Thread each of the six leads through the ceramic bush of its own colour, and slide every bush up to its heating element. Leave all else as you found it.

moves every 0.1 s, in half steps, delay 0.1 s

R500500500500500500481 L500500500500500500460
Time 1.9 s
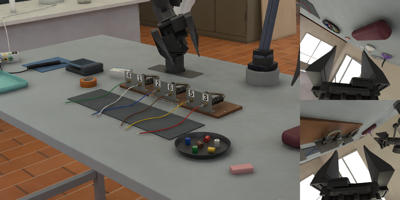C519 R522590599525549416593462506075 L585590519438554443578531445075

R494496489502506500500 L489498494500498498460
R484492468504518501500 L473496484503496495460
R473490450507530504500 L452498476506494489477
R465484432509542504500 L435494468507492487500
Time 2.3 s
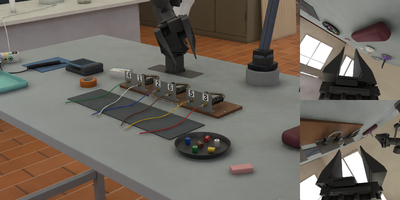C519 R522592598524552418592462503056 L584592520439558446578530445025

R457474418507552507500 L422484460505490487500
R451470410504558509500 L415478454502488488500
R449474408504562509500 L411482454502488488500
R446478412506564509500 L409490455503488486500
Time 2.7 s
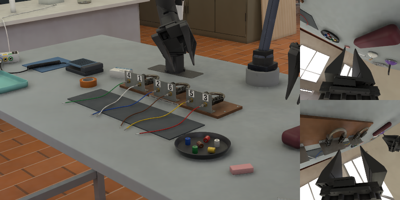C519 R518594589507562422592466480056 L573595518448571452581524447025

R447482418508564510500 L416498463506488483500
R449490429512562511500 L424504470508490479500
R450494433514562511500 L429508476511490476500
R450500435516562511500 L435510479513490474500
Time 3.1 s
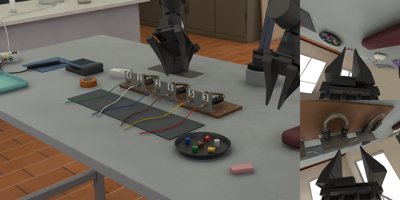C519 R513594579485568428585472456056 L560596513456577455584518449025

R449500439520562512500 L440516484516492471500
R451500441520560510500 L442518486517492469500
R452500445520560510500 L443520490517494469500
R453502450522560511500 L444522495517494467500
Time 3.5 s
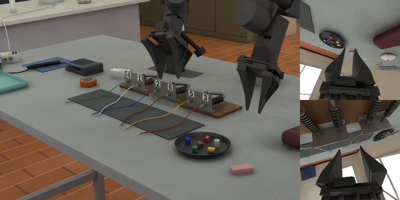C519 R507594568466573440572480434056 L549598510466585459587512452025

R454508456524558511500 L445528497517494467500
R453510460524558511500 L448532496517494467500
R452510464526558511500 L450540494515496468500
R450510465526560511500 L454548495514496472500
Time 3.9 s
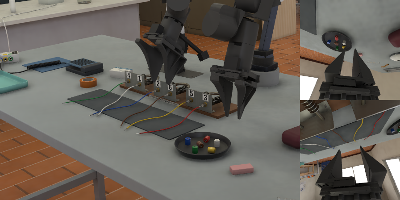C519 R502594558451576457554488417056 L537601508476590465588505453025

R453510470526556511500 L460550498511496476500
R459512481525550509500 L469550502508496479500
R467514502523540509500 L478540506
R474512517
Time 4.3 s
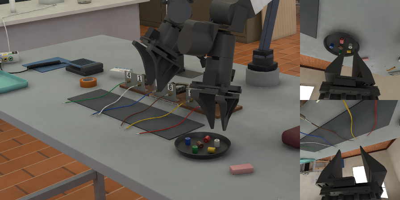C519 R497595549442577474535495407056 L530607507483593469588500453025

hold
hold
L500506502501498494500
hold
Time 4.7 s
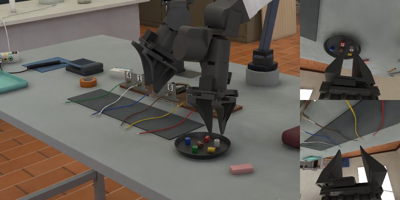C519 R496595552440578481530500405056 L530608507485594469589499454025

hold
L500508502
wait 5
L489514504501496496500
L476520505501494496500
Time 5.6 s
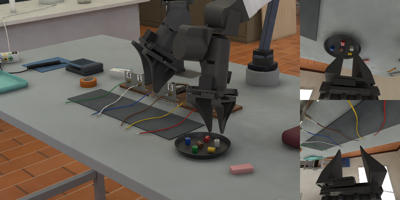C519 R496595553440578482529501404056 L530608507485594469589499454025

L456528503498492500500
L446536503497492504500
L466550507498494500500
L488558508499494496500
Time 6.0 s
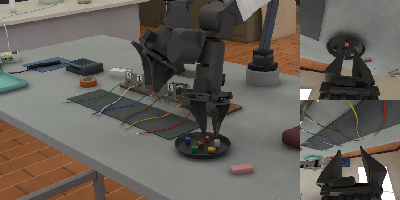C519 R496595553440578482529501404056 L526611508485594469590500455025

L497550504
hold
L504536503
hold
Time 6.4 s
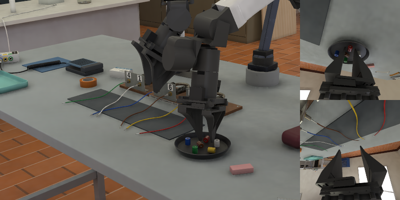C519 R496595553440578482529501404056 L525614508485594469590500456025

L502532502499498496484
L502518502500498498500
L500506502500500500500
L502502502500500500497
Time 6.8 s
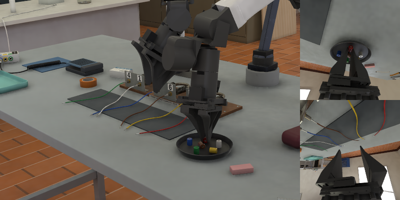C519 R496595553440578482529501404056 L524614508485594469590500457011

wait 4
R479492504500502500500 L498458498495496505500
R463482511496498497500 L499414494491490513500
R441474521 L518388491486484518500
R421466527495496497500 L538368485483476523500
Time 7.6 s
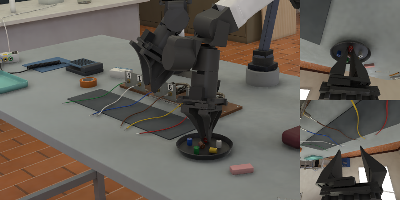C519 R492595554440578484528502404056 L525611508484594468591501458011

R416450520490494498500 L547368471477472534500
R424442501488494500500 L559392461476470538500
R464462474492494500500 L564420448473466542500
R510488453500496502500 L562434437472464545500
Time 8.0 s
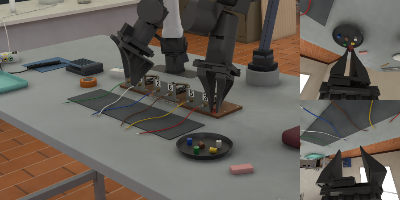C519 R480591558439578484527501404056 L533593505474587458594512468011

R545498429502496502500 L562434437470464549500
R568512424 L562424437467464554500
R577524440 L562414433464462556500
R572524455 L563410429464462558500
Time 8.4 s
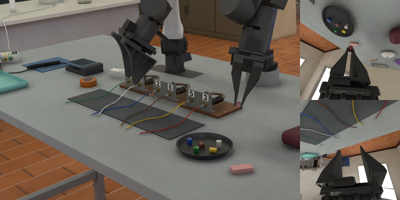C519 R488589545440577479531498405056 L545587499467576444594526480011

R562522457 L559416432464462556500
R554526454 L551422447465464554500
R546542454 L528430483467468552500
R539562457507506504500 L500432522469470551500
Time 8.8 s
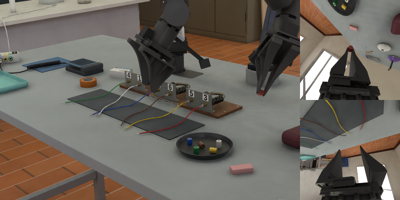C519 R498591535440577478531497405056 L555578493462560429589545490011

R528582455505506503500 L470438559474472548500
R517592448499504504500 L444444587477474542500
R510586451497504504500 L439460588482474531500
R507572455 L451476570487472522500
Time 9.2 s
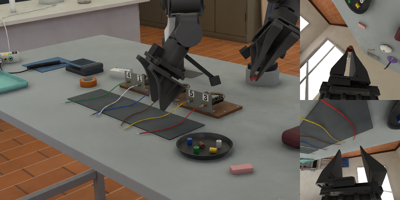C519 R501603530440578482530501405056 L547572506456546423581558489011

R507546456 L476486536
L493494507493474507500
hold
hold
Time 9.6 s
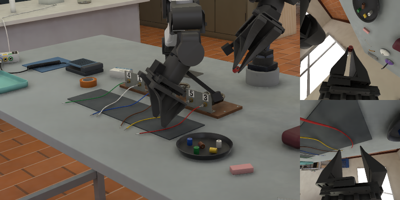C519 R502608527440578482530500404056 L544571512461541418578562494011

hold
hold
hold
hold
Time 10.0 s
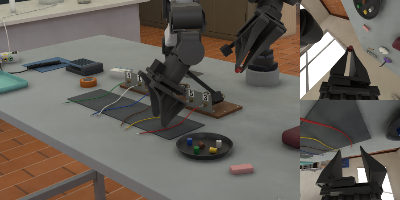C519 R502608527440578481530500404056 L544571511463540416578563496011

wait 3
R490528488500498500464
R477548491507496497500
R467566491509494498500
R462582494513494496500
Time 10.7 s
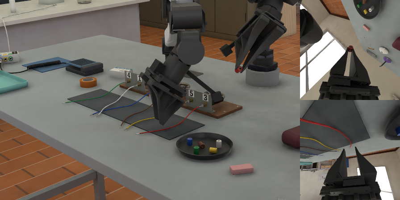C519 R500608526440577480530499405020 L544571511463540416578563496011

R466584495513494496500
R478578498
R494566499
R496568501
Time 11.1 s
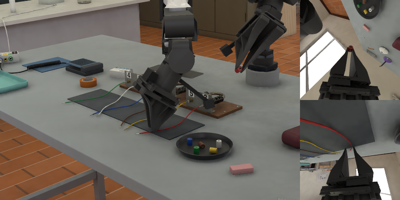C519 R497612525440578482532502405020 L544571511463540416578563496011

R498572502
R498576502
hold
hold
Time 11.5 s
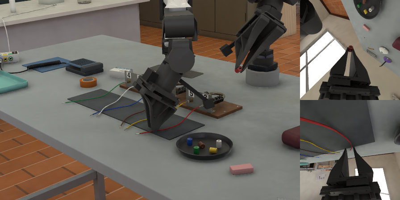C519 R497613525440578481533502406020 L544571511463540416578563496011

R498576502505502495480
hold
R494576511511502498500
hold
